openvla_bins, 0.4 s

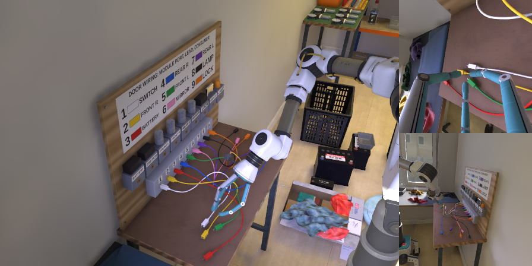R 62 268 1276, -58 81 10, 60 34 72, 23, tips 0 -18 199, 15 9 199, -15 9 200. Base. Camera 1025, 0 -82 -58

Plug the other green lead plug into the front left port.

135 157 134 130 127 125 33 128 128 128 128 128 128 128 128 128 128 128 128
